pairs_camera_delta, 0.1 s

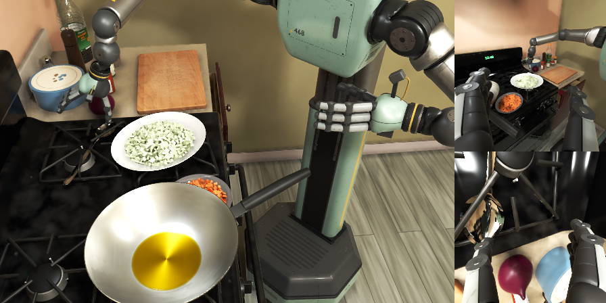R -453 -125 1311, -45 70 56, -89 -28 -36, 126, tips 0 -75 145, 23 74 147, 0 74 147, -23 74 147. L 229 -108 881, -87 -26 42, 50 -50 71, 126, tips 0 76 145, 23 -74 147, 0 -74 147, -23 -74 147. Camera 840, -1 -75 -66

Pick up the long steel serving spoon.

R: position x=+3 y=-8 z=+8 rotation rx=+0.2 ry=-0.3 rz=-0.1 thumb thumb_x=+0 thumb_y=-1 thumb_z=+0 index index_x=+0 index_y=-1 index_z=+0 middle middle_x=+0 middle_y=+0 middle_z=+0 ring ring_x=+0 ring_y=-1 ring_z=+0 | L: position x=-1 y=+0 z=+0
